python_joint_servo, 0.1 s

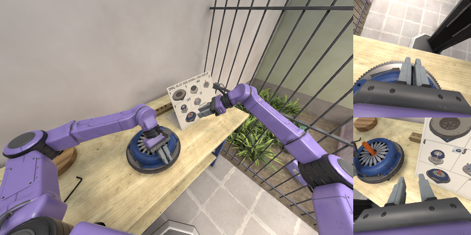R joints 82 30 110 72 93 81 -74, 616 -22 1028, 5 77 -64, 100 -6 0, 32. L joints 86 58 95 119 93 93 -95, 369 102 956, -33 -47 -82, -81 58 0, 11. Torso joints 705. Base. Camera 133 14 1427, 72 14 -68, 19 -98 0
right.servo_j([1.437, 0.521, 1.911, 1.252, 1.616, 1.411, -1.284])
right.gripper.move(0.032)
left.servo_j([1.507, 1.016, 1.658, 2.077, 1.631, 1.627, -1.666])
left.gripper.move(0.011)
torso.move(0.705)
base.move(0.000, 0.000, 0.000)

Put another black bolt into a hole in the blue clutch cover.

right.servo_j([1.437, 0.521, 1.911, 1.250, 1.617, 1.412, -1.286])
left.servo_j([1.497, 1.003, 1.649, 2.066, 1.624, 1.613, -1.666])
left.gripper.move(0.000)
